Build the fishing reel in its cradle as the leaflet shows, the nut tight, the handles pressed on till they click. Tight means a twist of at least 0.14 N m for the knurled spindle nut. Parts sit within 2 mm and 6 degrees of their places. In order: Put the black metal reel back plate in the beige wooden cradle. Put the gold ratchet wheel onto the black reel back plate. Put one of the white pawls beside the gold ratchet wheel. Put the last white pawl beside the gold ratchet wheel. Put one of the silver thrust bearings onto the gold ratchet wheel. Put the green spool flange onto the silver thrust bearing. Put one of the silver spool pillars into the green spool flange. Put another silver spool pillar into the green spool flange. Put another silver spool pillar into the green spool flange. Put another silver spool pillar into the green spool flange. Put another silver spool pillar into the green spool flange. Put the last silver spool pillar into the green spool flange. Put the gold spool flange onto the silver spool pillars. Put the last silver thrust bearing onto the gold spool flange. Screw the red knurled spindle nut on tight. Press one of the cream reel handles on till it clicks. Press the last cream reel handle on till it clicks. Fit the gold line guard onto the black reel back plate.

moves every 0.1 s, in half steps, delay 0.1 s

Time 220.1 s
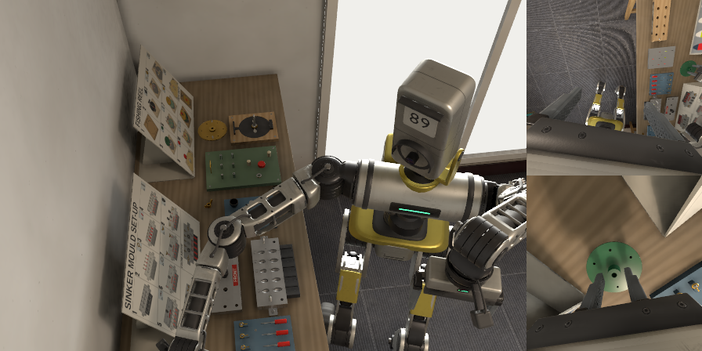C549 R447833359500600500541500591036e468767427 L573720353500600500403500523110e619700397

R500520500
R500514500
hold
hold
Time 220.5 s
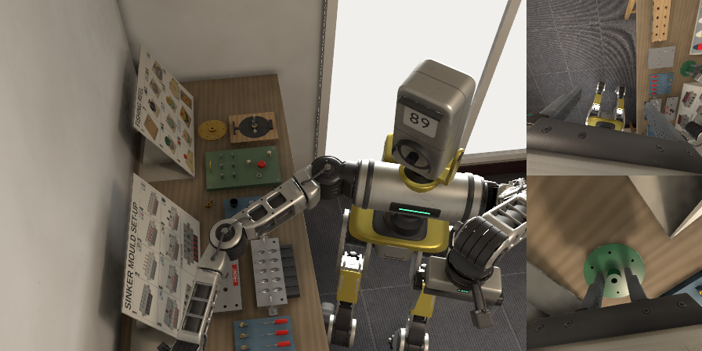C549 R447836359500600500541500591036e468769426 L573720353500600500403500523110e619700397

R500498500500500500464
hold
R500500500
hold
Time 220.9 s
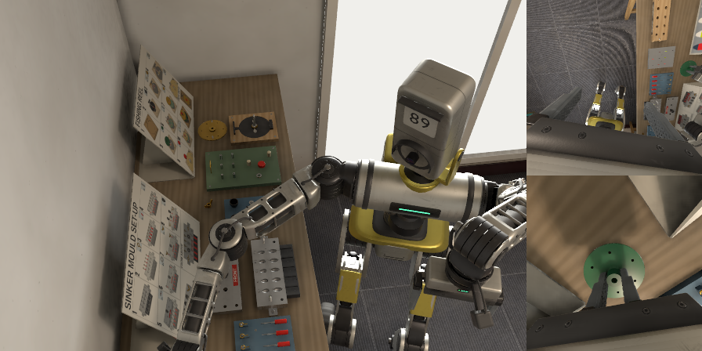C549 R447836359500600500541500591023e468769426 L573720353500600500403500523110e619700397

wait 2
R500482500
R500462500
R506444501500496500500
R515436506500488500500
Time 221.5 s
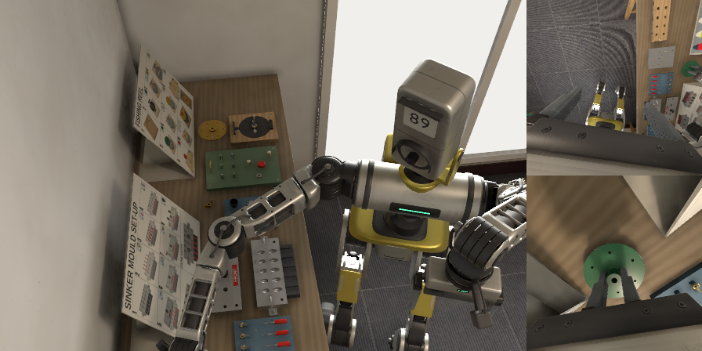C549 R447831359500600500541500591023e468767427 L573720353500600500403500523110e619700397

R536436523500472500500e475466540
R555442545500458500500
R558456570500450500500
R553468587500446498500
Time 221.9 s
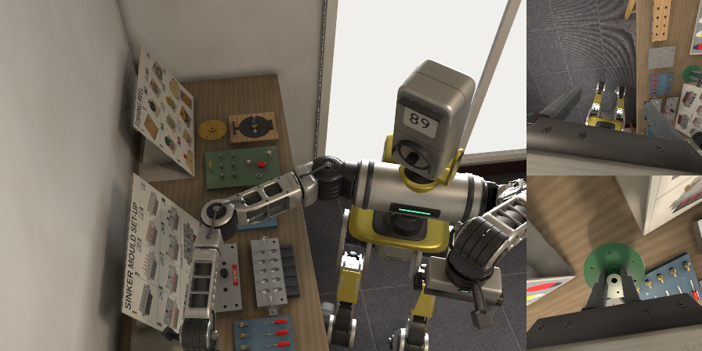C549 R455818365499600500518500598023e463761435 L573720353500600500403500523110e619700396

R544478599502446498500
R541486603502446498500
R537492606502444500500
R535496606502444500500
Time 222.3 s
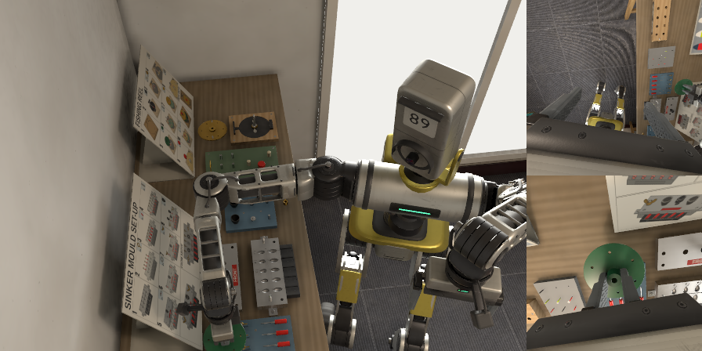C549 R465814387500600499477500597023e457759456 L573720353500600500403500523110e619700396

R535498602502446500500
R534500594502452498500
R527502573502462498500
R519502548502474500500
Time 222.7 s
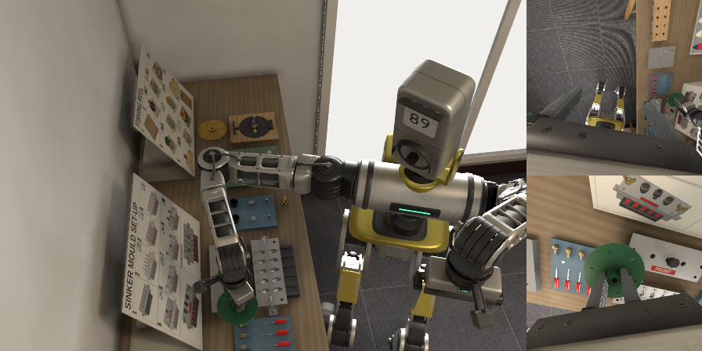C549 R472813408500600500443500582023e458757477 L573720353500600500403500523110e619700396

R509500523
R503500508500496500500
hold
hold
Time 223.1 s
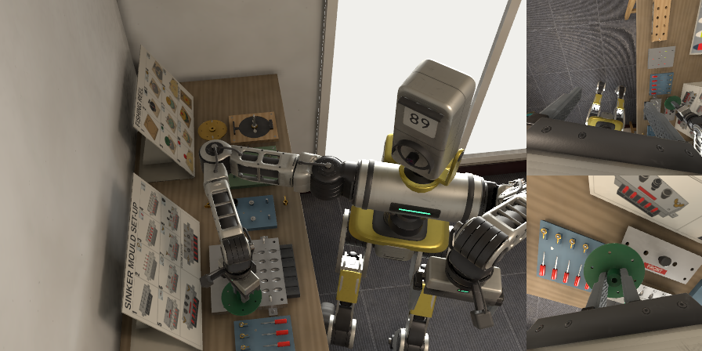C549 R474814412500600500436500577023e459757483 L573720353500600500403500523110e619700397

B499500499
B495500491
B487500477
L499498504 B478501461
R499498504 B470501448
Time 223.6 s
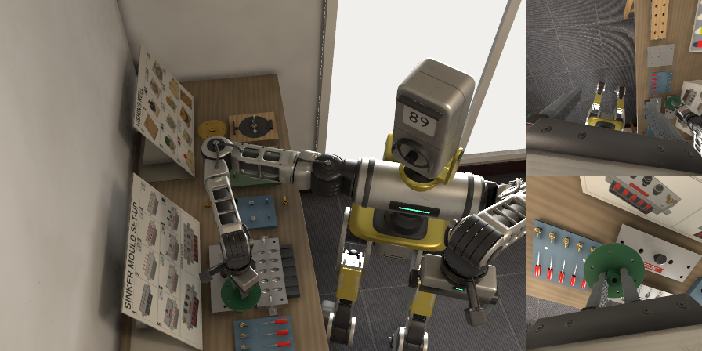C549 R473814418500600500439499579023e460757489 L570720356500600500403500526110e617700398

L499498504 B464502438
R500498502 B461502432
B461503431
L500500500 B463503434
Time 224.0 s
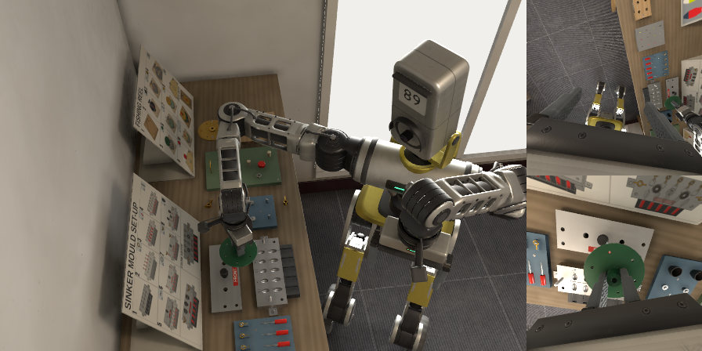C549 R471814454500600500454500589023e471757526 L555720375500600500409500542110e609700408

B466502441
B472501451
B480501465
L501502496 B490500481
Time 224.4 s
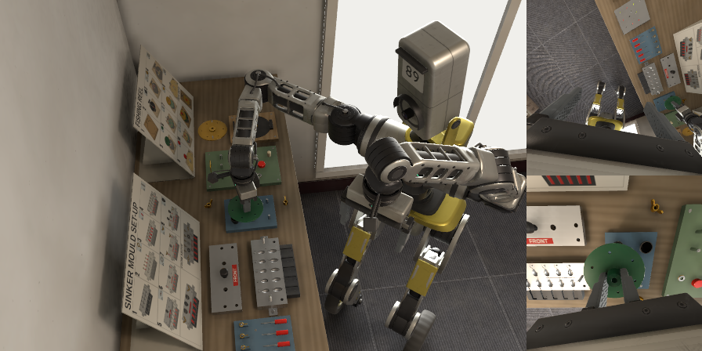C549 R476813489500600500470500595023e489757560 L544720397500600500419500558110e603700419

B498500491
R499500496 B501500486
B501500470
B500500453
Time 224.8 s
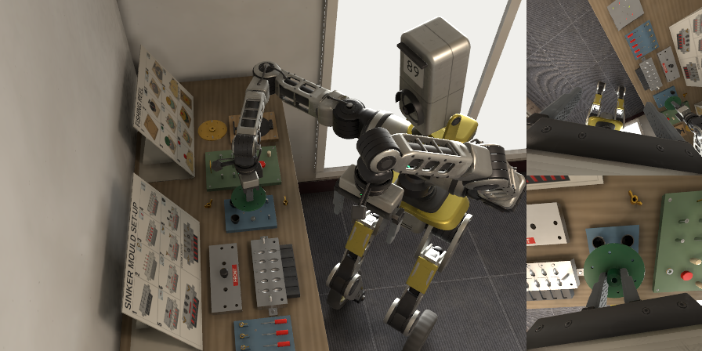C549 R477814497500600500475500597023e494757567 L541720401500600500422500562110e602700421

R499500504 B499500441
L498500500 B499500433
B500500431
B500500434
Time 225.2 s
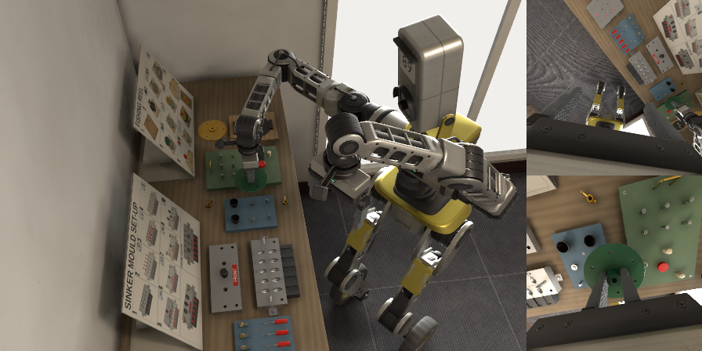C549 R479814518500600500492500600023e508757585 L527720413500600500433500574110e589700422

L500500500 B500500441
B500500451
B500500466
L502500498 B500500483
